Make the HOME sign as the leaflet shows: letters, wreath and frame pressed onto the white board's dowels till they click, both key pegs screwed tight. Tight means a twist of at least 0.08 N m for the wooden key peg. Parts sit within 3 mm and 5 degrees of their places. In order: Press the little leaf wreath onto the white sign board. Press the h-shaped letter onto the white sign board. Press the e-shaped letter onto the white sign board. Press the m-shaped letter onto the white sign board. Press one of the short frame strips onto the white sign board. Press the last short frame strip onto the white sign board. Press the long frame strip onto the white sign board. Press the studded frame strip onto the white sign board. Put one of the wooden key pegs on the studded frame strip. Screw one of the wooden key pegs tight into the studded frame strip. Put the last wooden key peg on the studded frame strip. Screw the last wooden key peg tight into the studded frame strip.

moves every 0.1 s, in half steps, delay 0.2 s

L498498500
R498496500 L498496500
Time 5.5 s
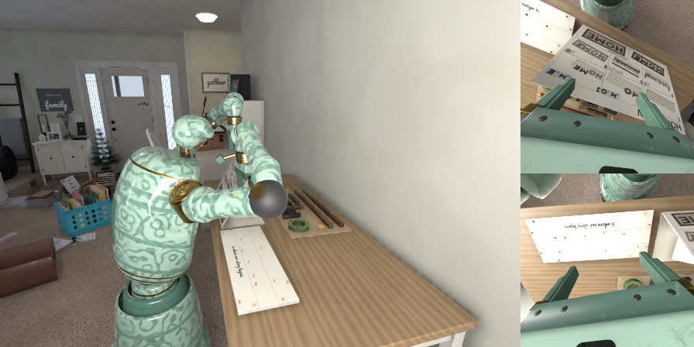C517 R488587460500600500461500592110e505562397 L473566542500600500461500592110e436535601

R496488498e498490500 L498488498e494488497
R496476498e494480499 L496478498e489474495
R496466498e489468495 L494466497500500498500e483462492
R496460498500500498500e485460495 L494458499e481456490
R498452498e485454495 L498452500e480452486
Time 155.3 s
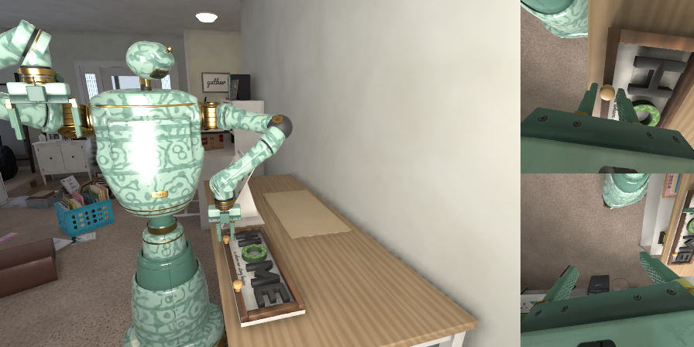C517 R367527418500600500592500540110e300498419 L468628462500600501600500506034e519531492

L499500503500472500500
L499498503500424500500
L500500500500390500500
L500500500499376498500
L501500502499376498500
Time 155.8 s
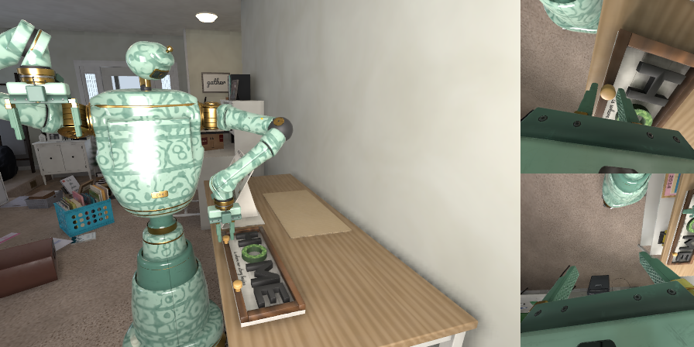C517 R367527418500600500592500540110e300498419 L468628462499600501587500549034e520535496

L501498502500374500500
L500500500500374500500
L500500500499376498500
L500500500499376498500
L500500500497376499500
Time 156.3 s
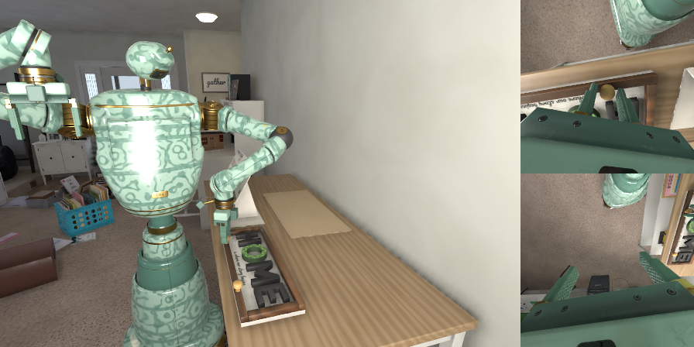C517 R367527418500600500592500540110e300498419 L468628462499600501494499600034e521544503

L501500502497376499500
L501500502499376498500
L500500500500374500500
L500500500500376500500
L500500500499376498500
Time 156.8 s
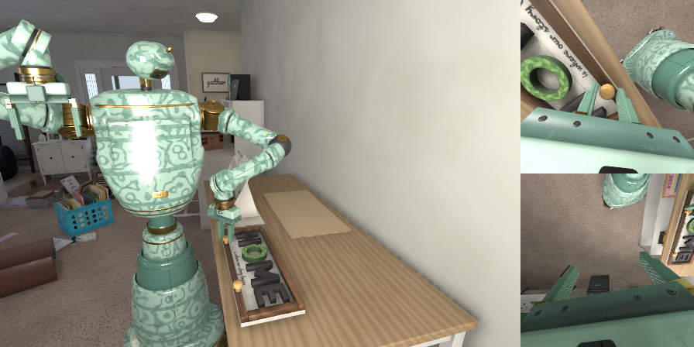C517 R367527418500600500592500540110e300498419 L468628462499600500407499538034e520553509

L500500500499376498500
L498500501499376498500
L500498500499376498500
L500498500499376498500e493518511
L501500502499376498500e497504503
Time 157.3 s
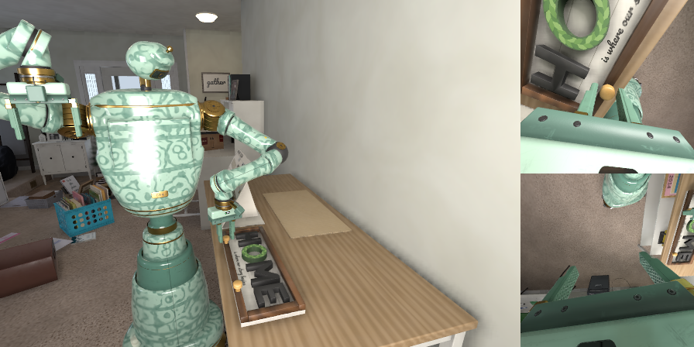C517 R367527418500600500592500540110e300498419 L468628462499600500426500433034e517561515

L498500501499376498500e500498500
L498500501499376498500e500500500
L500500500500402500500e501498497
L500500500500448500500
hold
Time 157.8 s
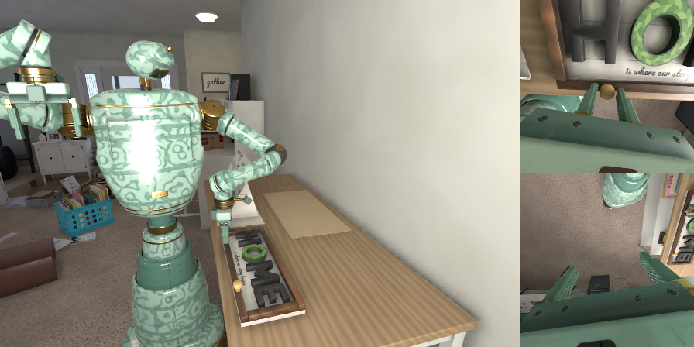C517 R367527418500600500592500540110e300498419 L468629462500600500522500402034e517562515

hold
hold
L501498502500500500485
hold
L500500500
hold
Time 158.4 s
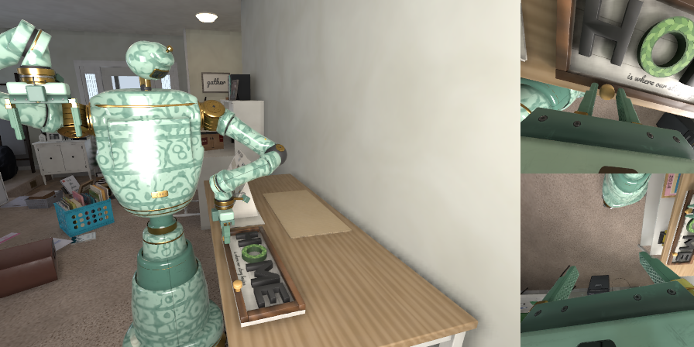C517 R367527418500600500592500540110e300498419 L468628462500600500528500404025e517561515

L500500500500528500500
L500500500500576500491
L500500500501612502500
L500500500501622502500
L500500500501624502500e512464477
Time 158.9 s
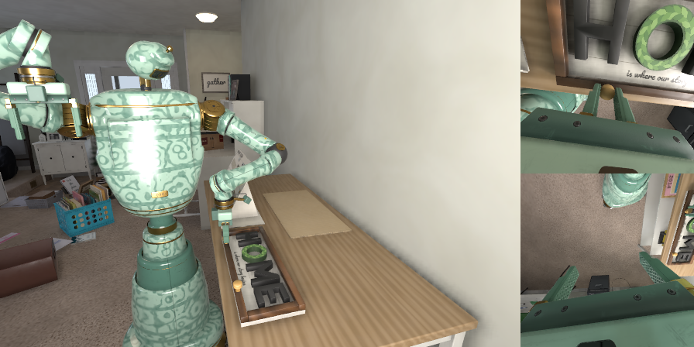C517 R367527418500600500592500540110e300498419 L468628462500600500494500400024e518558513

L500500500501624502500
L498500501501624502500
L498500501500624500500
L498500501501624502500
L498500501501626502500
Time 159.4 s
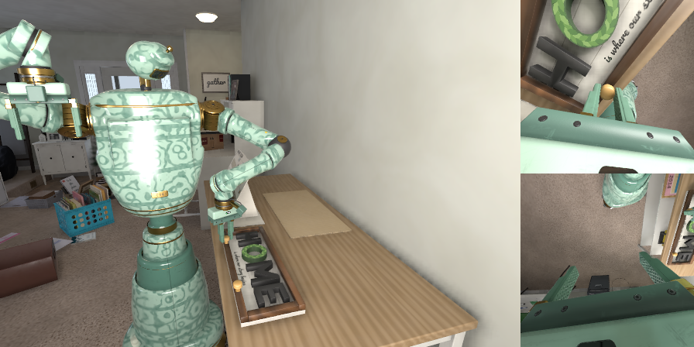C517 R367527418500600500592500540110e300498419 L468628462499600500408500461024e521550507

L498500501501626502500
L498498501501626502500e500466473
L498498501501624502500
L498498501501624502500
L498498501501624502500
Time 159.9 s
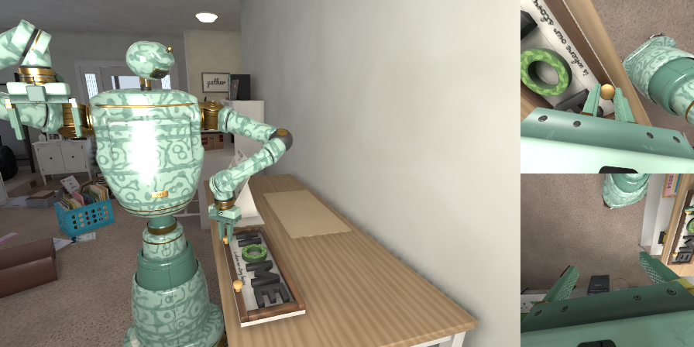C517 R367527418500600500592500540110e300498419 L468629462500600501426500567024e521542501

L498498501501626502500e495460470
L498498501503624501500
L498498501503624501500
L500498500503624501500e491474478
L500498500500626500500e495488489
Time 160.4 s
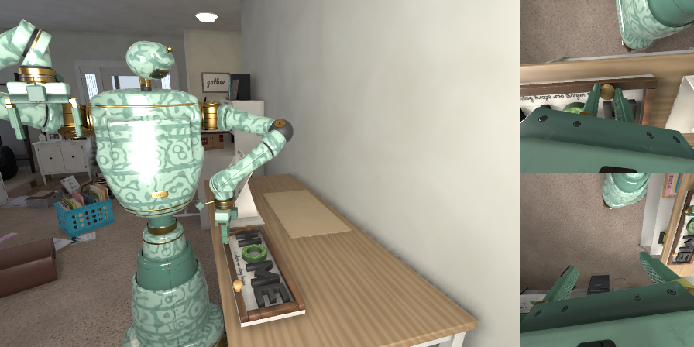C517 R367527418500600500592500540110e300498419 L468629462500600500528500596024e519532493

L500498500500626500500e499496496
L500498500500624500500e499498496
L500498500500598500510e501502502
L500498500500550500500
hold
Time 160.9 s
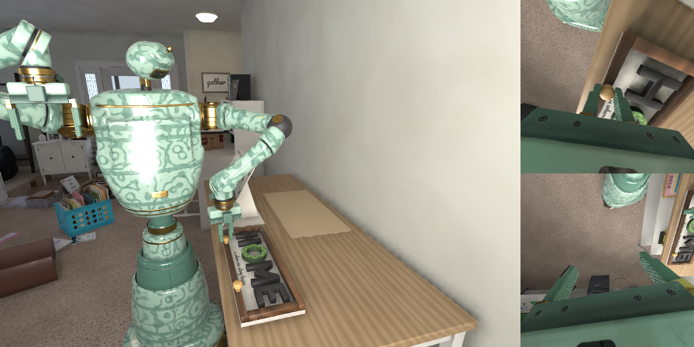C517 R367527418500600500592500540110e300498419 L469629462500600500598500518024e519531492

hold
L500500500500474500500
L500500500500426500500
L501500502500388500500
L501500502500376500500
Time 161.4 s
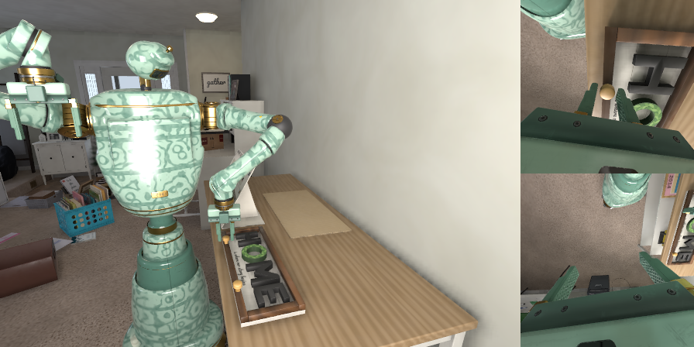C517 R367527418500600500592500540110e300498419 L469628462500600500598500519034e519533494

L500500500499376498500
L500500500499376498500
L500500500499376498500
L501500502499374498500
L501500502499374498500
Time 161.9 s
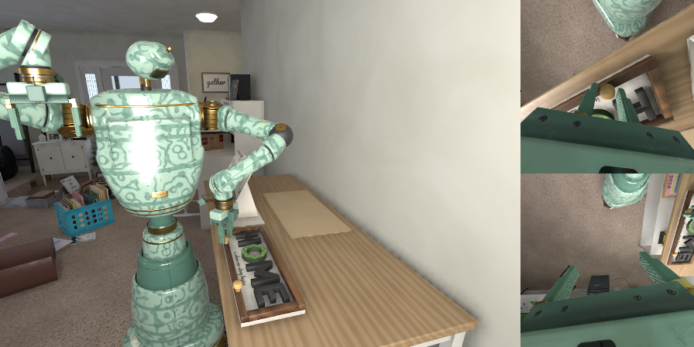C517 R367527418500600500592500540110e300498419 L468628462500600501528499596034e521542501

L500500500497376499500
L500500500497376499500
L499498503497376499500
L498498501499376498500
L500500500499376498500
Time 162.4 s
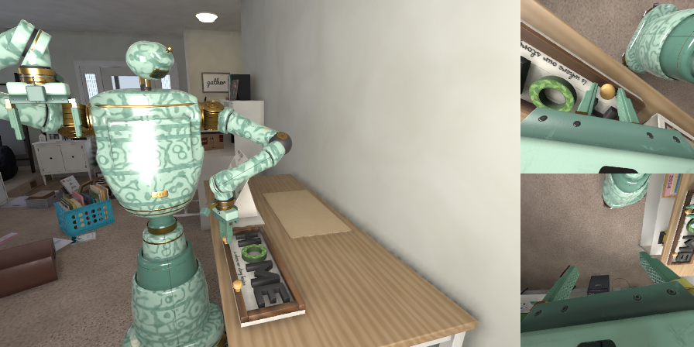C517 R367527418500600500592500540110e300498419 L469628462500600501425499566034e520551508

L500500500499376498500
L501500502497376499500
L500500500497376499500
L500500500499376498500
L500500500499376498500e493518511
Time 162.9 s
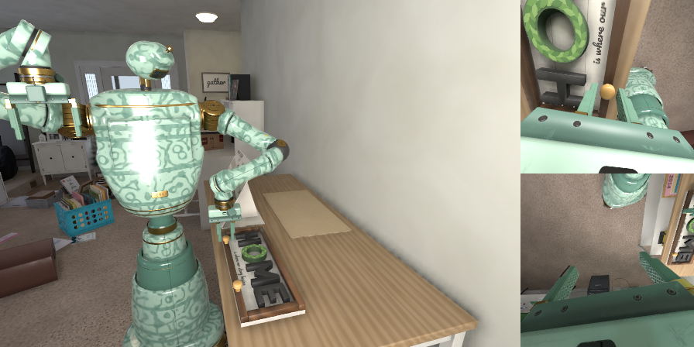C517 R367527418500600500592500540110e300498419 L468628462499600500408499461034e518559514

L500500500499376498500e499506503
L498500501499376498500e500500500
L498500501499374498500e500500500
L500498500497402499500e501496497
L501500502500450500500
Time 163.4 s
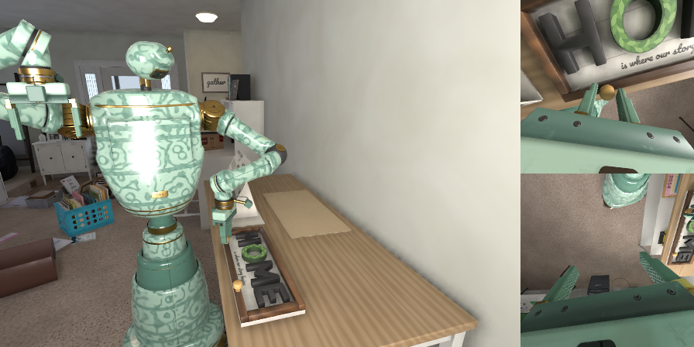C517 R367527418500600500592500540110e300497419 L468628462500600500495500400034e517562515

L500498500500486500500
hold
hold
L499500503500500500485
hold
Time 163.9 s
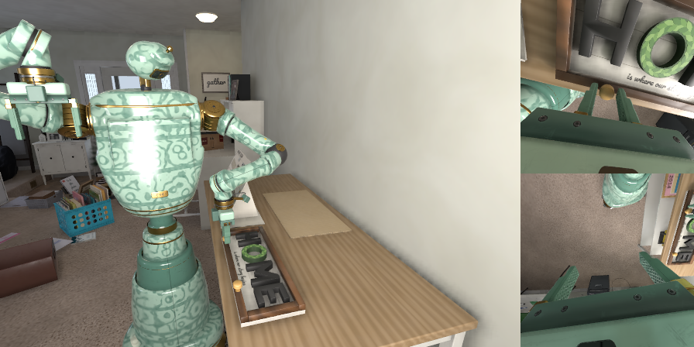C517 R367527418500600500592500540110e300498419 L468628462500600500528500404034e517561515

L500500500
hold
L500500500500528500500
L500500500501576502500
L500500500501610502490
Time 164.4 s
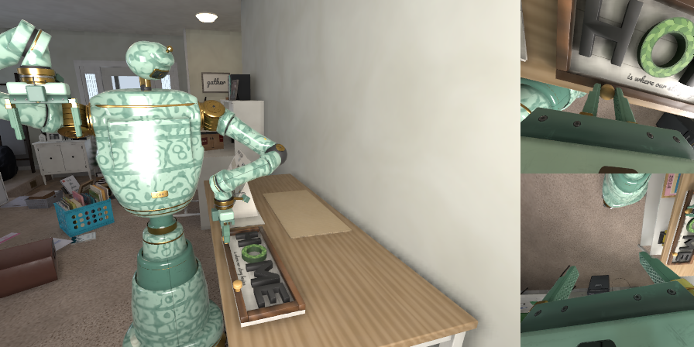C517 R367527418500600500592500540110e300498419 L468628462500600500527500404025e517561514

L500500500501622502500
L500500500500624500500
L500500500500624500500e509464476
L500500500501624502500
L500500500501626502500
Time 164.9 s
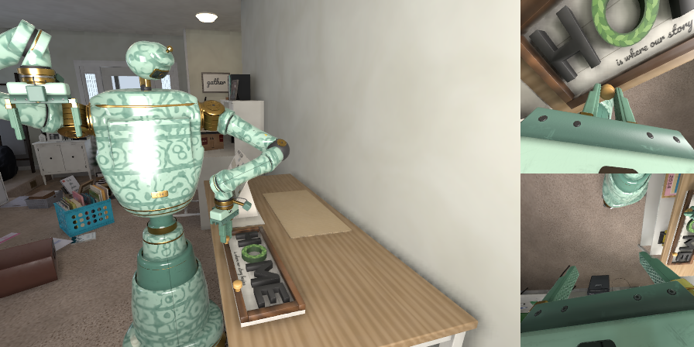C517 R367527418500600500592500540110e300498419 L468628462500600500434500425024e520553509

L500500500500626500500
L500500500500624500500
L500498500500624500500
L500498500501624502500e502462474
L500500500503624501500
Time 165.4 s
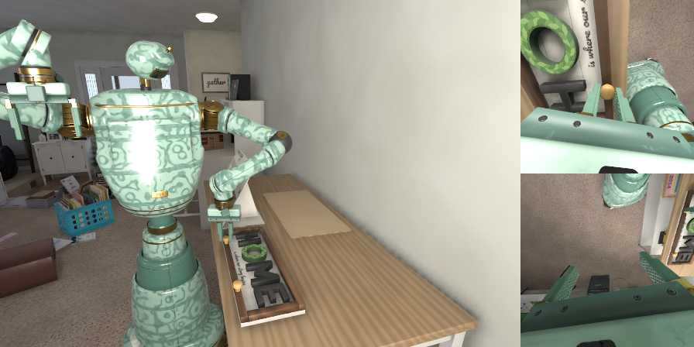C517 R367527418500600500592500540110e300498419 L468629462500600500404500527024e521545504

L500498500502624499500
L500498500501626502500
L500498500501626502500
L500498500500624500500
L500498500500624500500
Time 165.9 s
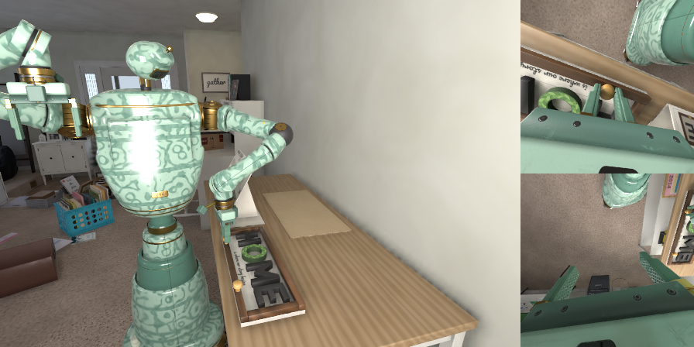C517 R367527418500600500592500540110e300498419 L468629462500600500483500599024e520536497

L500498500500626500500e490470474
L500498500500626500500e493484485
L499498498500624500500e498494494
L499498498500624500500e499498498
L499498498500598500510e500502500
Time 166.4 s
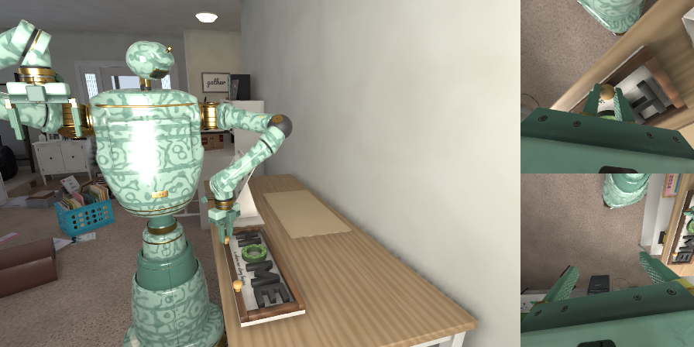C517 R367527418500600500592500540110e300498419 L469629462500600500582500558024e519530492

L499498498500552500500
L499498503
hold
L501500502500472500500
L500500500500426500500
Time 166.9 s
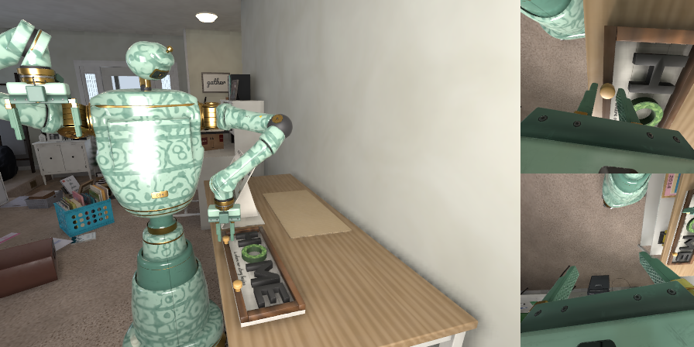C517 R367527418500600500592500540110e300498419 L468628462500600500600500506034e519530492

L500500500500390500500
L501500502500376500500
L501500502499374498500
L500500500499376498500
L500500500500376500500
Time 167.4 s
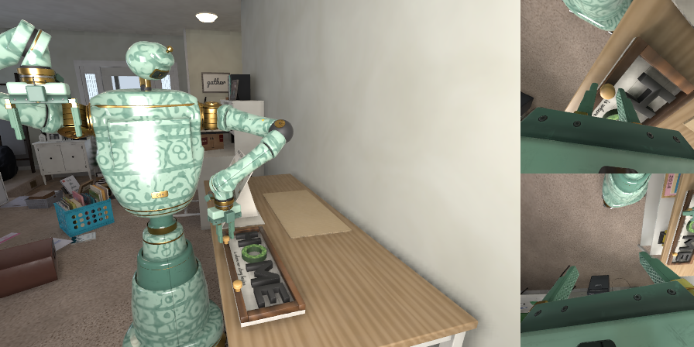C517 R367527418500600500592500540110e300498419 L468628462500600500566500575034e521538498

L501500502500376500500
L501500502499374498500
L500500500499376498500
L500500500497376499500
L500500500497376499500
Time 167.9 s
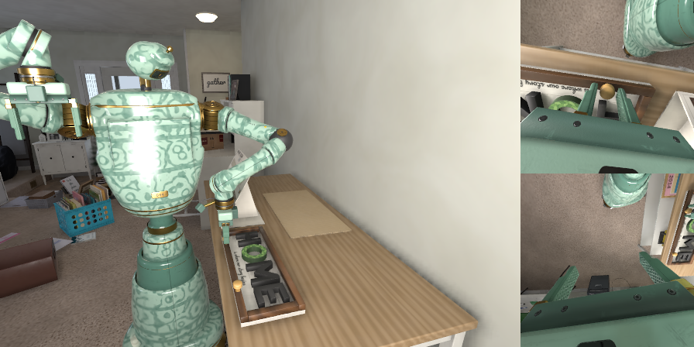C517 R367527418500600500592500540110e300498419 L468628462500600501461499592034e521547505

L499500503499376498500
L500500500499376498500
L500500500499374498500
L500500500497376499500
L501498502497376499500
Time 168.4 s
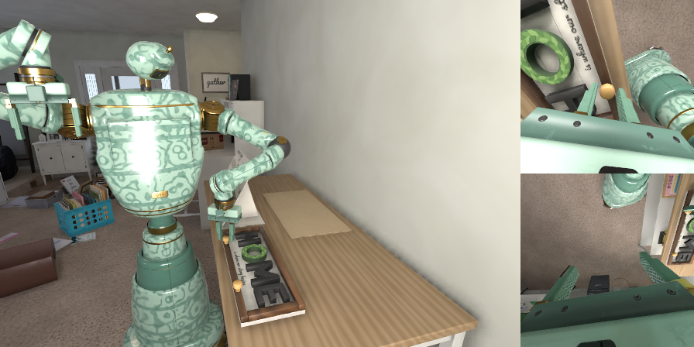C517 R367527418500600500592500540110e300498419 L468629462500600501400500505034e519556511

L501498502499376498500
L500500500499376498500e491518511
L498500501499376498500e494510506
L498500501497376499500e497504503
L498500501497376499500e500504500
